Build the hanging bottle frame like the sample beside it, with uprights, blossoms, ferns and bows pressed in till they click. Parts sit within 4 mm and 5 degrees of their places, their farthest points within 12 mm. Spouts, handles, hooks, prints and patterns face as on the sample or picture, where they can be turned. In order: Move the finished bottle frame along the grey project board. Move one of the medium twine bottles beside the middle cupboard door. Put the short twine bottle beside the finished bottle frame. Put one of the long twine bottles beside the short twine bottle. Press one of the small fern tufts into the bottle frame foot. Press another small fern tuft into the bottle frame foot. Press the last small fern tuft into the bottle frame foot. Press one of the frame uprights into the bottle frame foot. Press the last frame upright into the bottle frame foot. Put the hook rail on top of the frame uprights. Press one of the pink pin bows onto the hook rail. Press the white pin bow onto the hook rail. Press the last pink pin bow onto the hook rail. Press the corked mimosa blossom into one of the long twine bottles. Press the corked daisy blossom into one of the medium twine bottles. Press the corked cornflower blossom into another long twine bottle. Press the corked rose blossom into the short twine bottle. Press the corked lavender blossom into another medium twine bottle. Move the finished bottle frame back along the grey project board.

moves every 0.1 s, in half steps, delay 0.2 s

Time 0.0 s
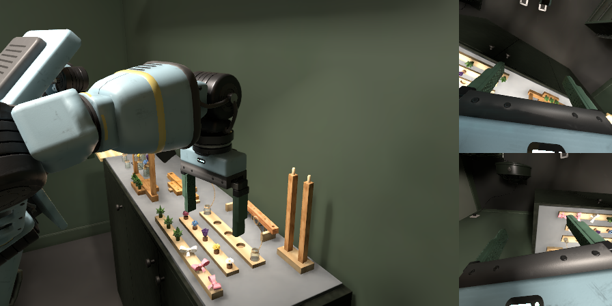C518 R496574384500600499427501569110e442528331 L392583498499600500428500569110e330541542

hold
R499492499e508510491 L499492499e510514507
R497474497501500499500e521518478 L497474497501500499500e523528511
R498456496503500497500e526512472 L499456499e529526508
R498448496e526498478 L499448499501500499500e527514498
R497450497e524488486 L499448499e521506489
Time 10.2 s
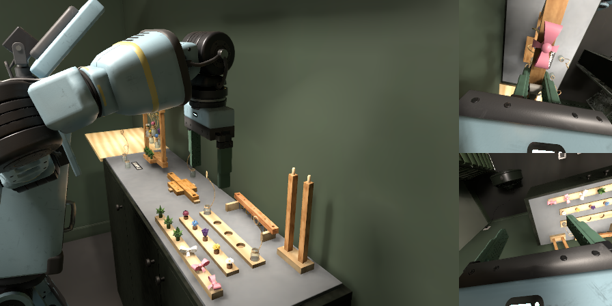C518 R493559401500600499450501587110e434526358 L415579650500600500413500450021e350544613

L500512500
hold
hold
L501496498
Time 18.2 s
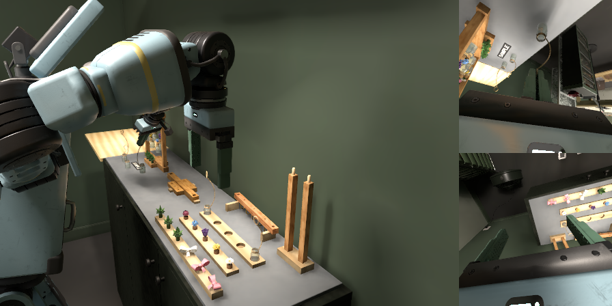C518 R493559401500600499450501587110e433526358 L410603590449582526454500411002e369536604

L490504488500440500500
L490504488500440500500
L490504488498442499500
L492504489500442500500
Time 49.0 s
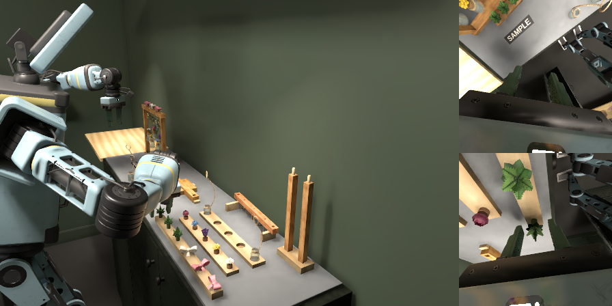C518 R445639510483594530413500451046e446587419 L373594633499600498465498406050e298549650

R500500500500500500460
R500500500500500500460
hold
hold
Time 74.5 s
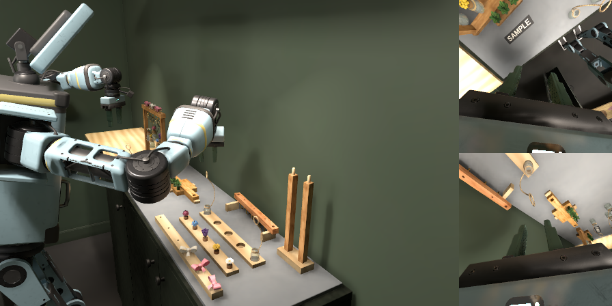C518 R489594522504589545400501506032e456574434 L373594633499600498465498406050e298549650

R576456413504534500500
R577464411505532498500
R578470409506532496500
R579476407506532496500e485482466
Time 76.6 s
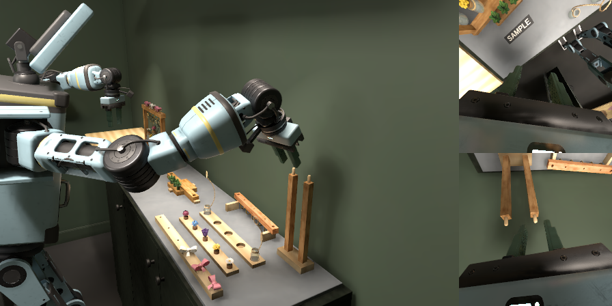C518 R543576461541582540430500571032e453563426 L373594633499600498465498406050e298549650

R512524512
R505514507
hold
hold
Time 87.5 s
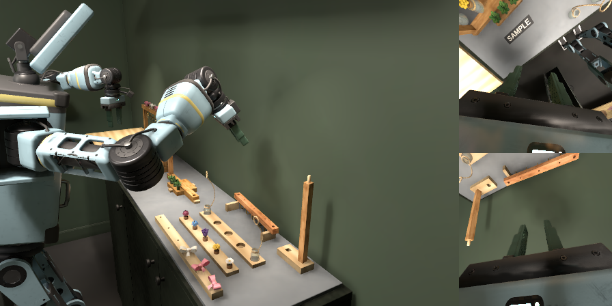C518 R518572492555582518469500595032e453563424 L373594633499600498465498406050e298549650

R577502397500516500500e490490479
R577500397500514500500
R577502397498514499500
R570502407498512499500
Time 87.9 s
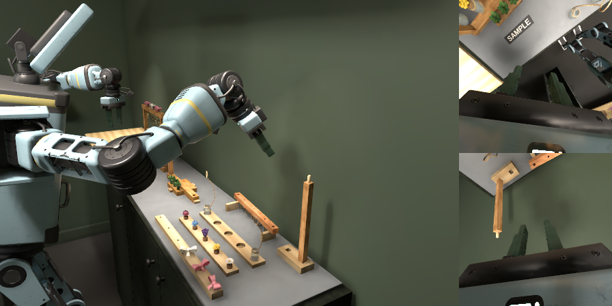C518 R534573469556582512480499598032e451562420 L373594633499600498465498406050e298549650

R560502423500510500500
R543500443500508500500
R528500465498506499500
R514500485
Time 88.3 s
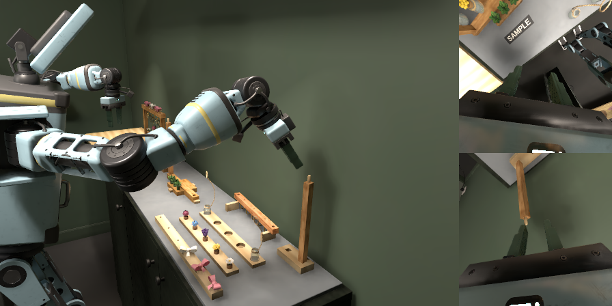C518 R547573451556582508488499599032e452560422 L373594633499600498465498406050e298549650

hold
hold
hold
R507512499
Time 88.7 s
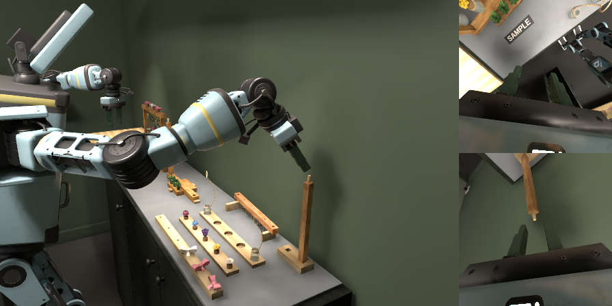C518 R549573449557582506489500599032e452560423 L373594633499600498465498406050e298549650

R515524501
R520532501500502500500
R521532502
R519530503
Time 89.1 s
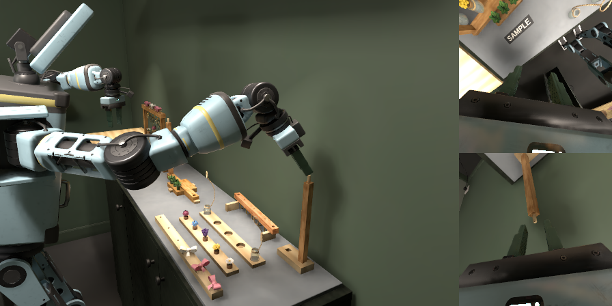C518 R552577449557582506490500599032e453561425 L373594633499600498465498406050e298549650

R514522503
R506512501
R502504501
hold
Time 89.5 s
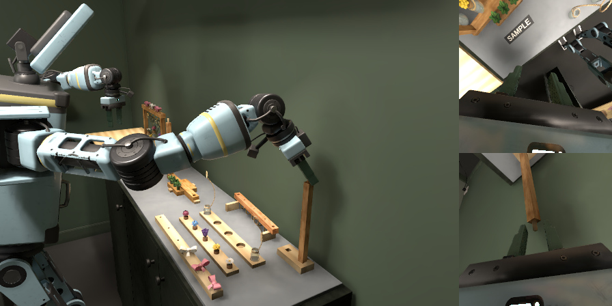C518 R555582449557582506490500600032e454563427 L373594633499600498465498406050e298549650

R500500500500500500468
hold
hold
hold
hold
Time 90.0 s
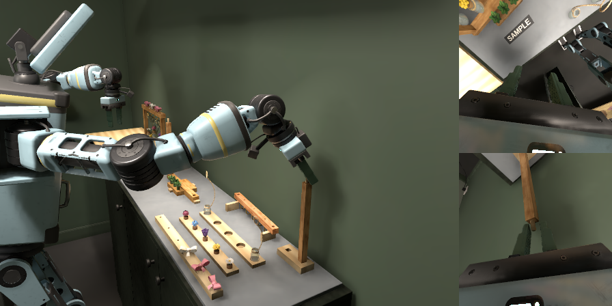C518 R555582449557582506490500600008e454563427 L373594633499600498465498406050e298549650

R499502502
hold
hold
R499486502
R500470500
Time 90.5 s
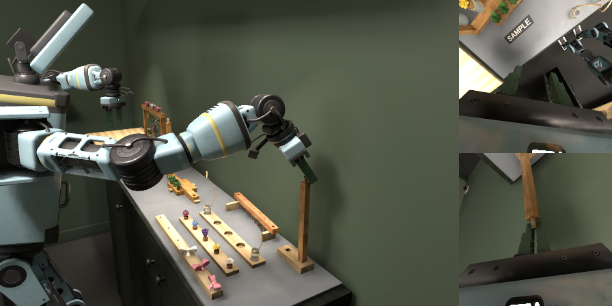C518 R555582449558582505491501600006e454563427 L373594633499600498465498406050e298549650

R499450502
R494446504e505466513
R492464512
R496484509
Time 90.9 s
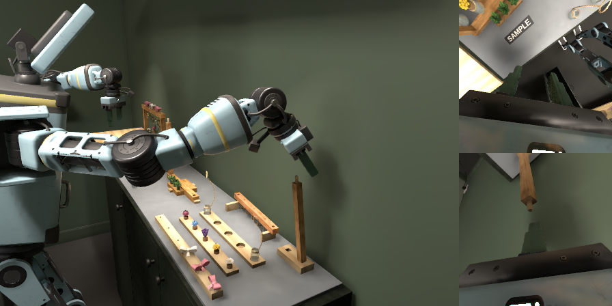C518 R555575449557582506490500600000e455558430 L373594633499600498465498406050e298549650

hold
hold
hold
R490502497499500497530
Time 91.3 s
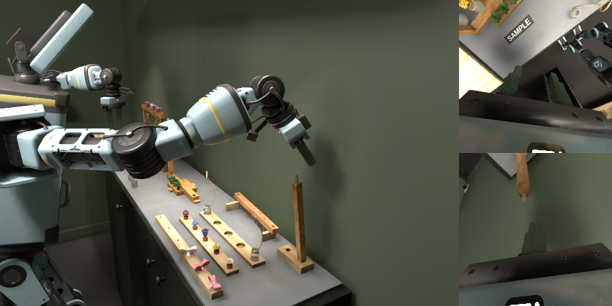C518 R554572450557582506490500600000e455557430 L373594633499600498465498406050e298549650

R480506495501502494500
R471508490502504492500
R468508489502502492500
R467510490500502491500
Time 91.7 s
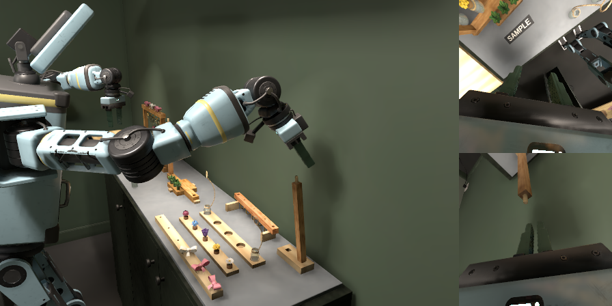C518 R551572450560580505491500600023e452560423 L373594633499600498465498407050e298549650

R469510491501502489500
R472508493502502492500
R476506495501502494500
R486502497
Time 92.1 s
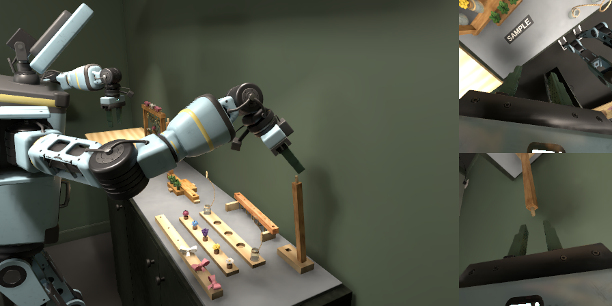C518 R544574448565575504493500600030e446563412 L373594633499600498465498406050e298549650

hold
hold
hold
R505510503
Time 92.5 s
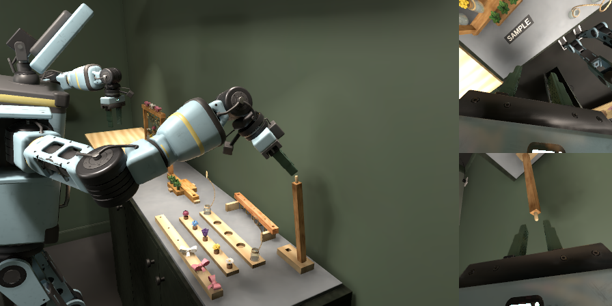C518 R541575447567574504494500600030e444564410 L373594633499600498465498406050e298549650

R512520503
R515524505500498500500
R518524504
R516522503
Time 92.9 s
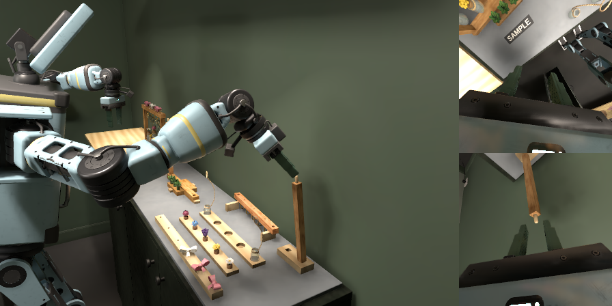C518 R543578448567574504493500600030e445565411 L373594633499600498465498406050e298549650

R514518503
R509510500
hold
hold
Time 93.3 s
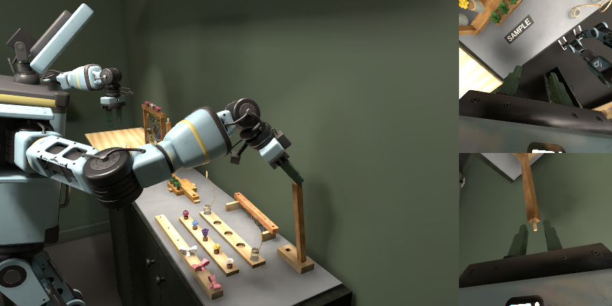C518 R547582448567574505493500600030e446566412 L373594633499600498465498406050e298549650

R500500500500500500470
R500500500
hold
hold
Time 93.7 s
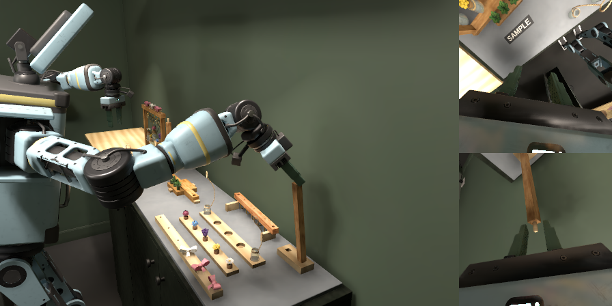C518 R547582448567574505493500600016e446566412 L373594633499600498465498406050e298549650

hold
hold
R502496501501500503500
R504492500
R508482502501500503500
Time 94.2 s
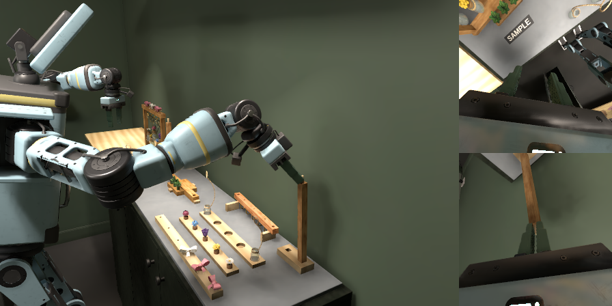C518 R547582448567574505493500600006e446566413 L373594633499600498465498406050e298549650

R506474501500500504500
R506464501500500504500
R505456504500500504500
R495456520
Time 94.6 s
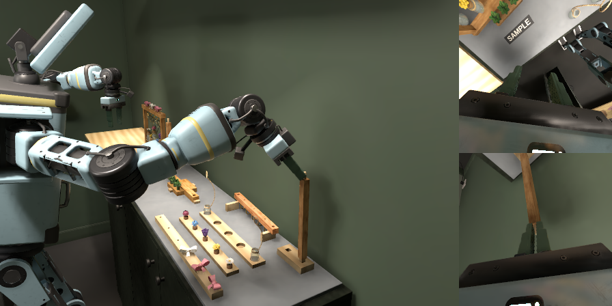C518 R548578449564576505493500600006e449564417 L373594633499600498465498406050e298549650

R480462541499500502500
R460472567e505488509
R444482591e505492509
R436488602499500502500e509496518
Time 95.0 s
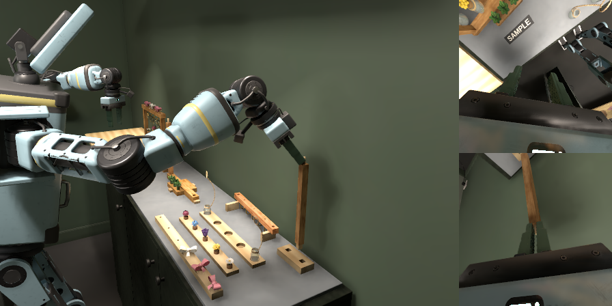C518 R546569455563578505493500600007e451560421 L373594633499600498465498406050e298549650

R435488606500498504500
R436488607
R436486607
R435488606501500503500
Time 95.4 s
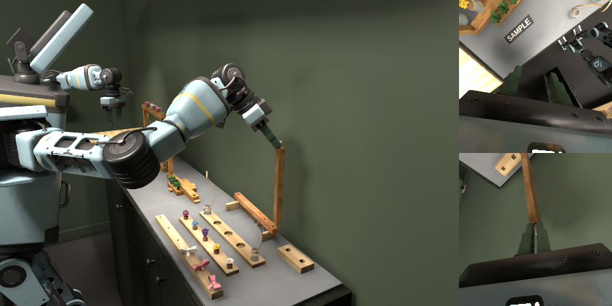C518 R532566477562579505492500600007e454560427 L373594633499600498465498406050e298549650

R435488604e518486558
R435488604501498503500e517482564
R435488606e516484572
R433490605500498504500e514484580
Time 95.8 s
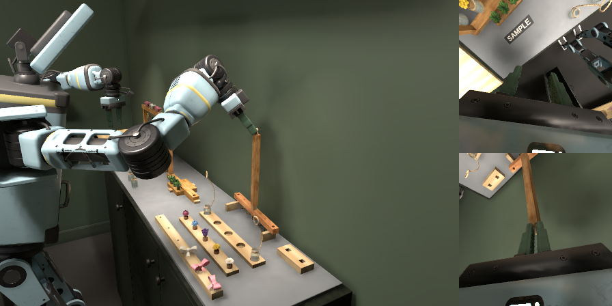C518 R518563500561579505492500600007e458557439 L373594633499600498465498406050e298549650

R431488604e507464572
R425496599499498502500e498444559
R416500590499498502500e492440552
R407508581e488440547
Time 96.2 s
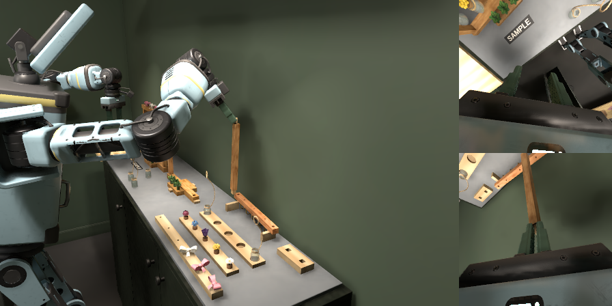C518 R503561524559580505491500600007e459549455 L373594633499600498465498406050e298549650

R403518575501498503500e485444548
R404516564501498503500e482448549
R410520556e484466550
R428524543e488478543
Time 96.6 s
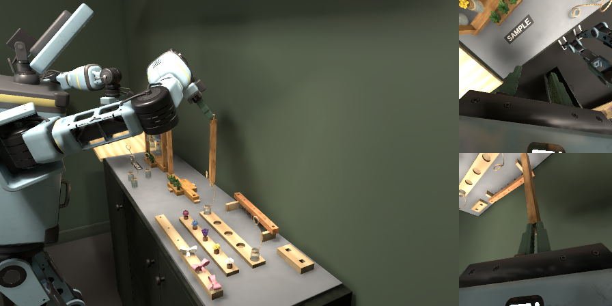C518 R483563541558581506490500600007e456537466 L373594633499600498465498406050e298549650

R450526529499500502500e490484529
R475532514e497498514
R490528506e501504503
R497518501
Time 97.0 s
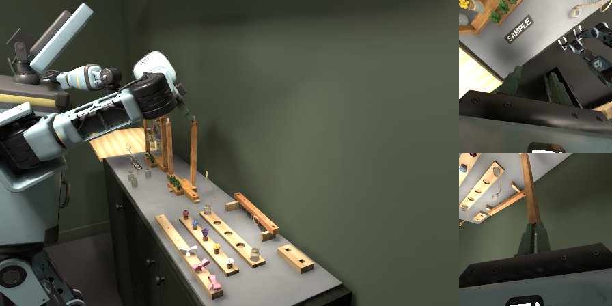C518 R469569549557582505490500600007e454534473 L373594633499600498465498407050e298549650

hold
R500500500
hold
R502502501500498500500
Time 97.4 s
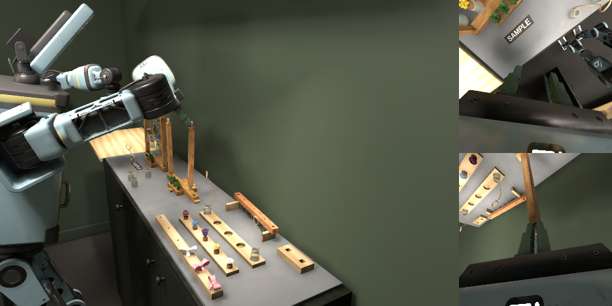C518 R469572550557582506490500600007e454534473 L373594633499600498465498406050e298549650

R507506499500494500500
R513512497500490500500
R517516497500488500500
R517516497500488500500
R513514500
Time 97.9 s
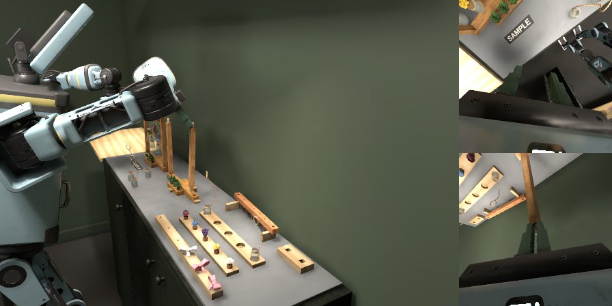C518 R471574549557582509485500599007e456536471 L373594633499600498465498406050e298549650

R510512503
R509510504
R507510504
R502512501
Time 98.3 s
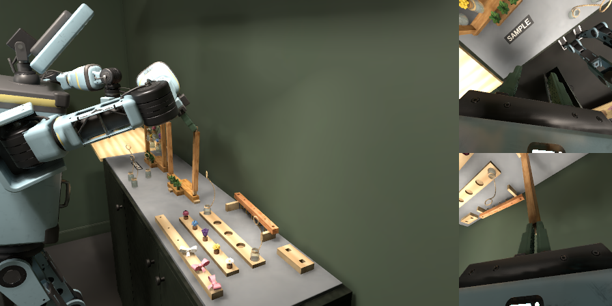C518 R473577550556582511481500598007e456538469 L373594633499600498465498406050e298549650

R496516498
R496518498
hold
hold
